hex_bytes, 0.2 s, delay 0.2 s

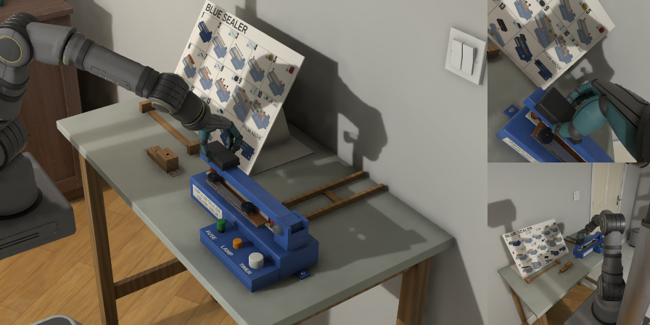R -54 894 1439, 6 100 2, 83 -6 55, 38, tips 13 14 104, 18 65 105, 3 65 105. Base. Camera 1018, 0 54 84, 100 0 0

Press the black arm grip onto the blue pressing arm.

7FD7F17F5800800800B59800800800800800800800800800800800800
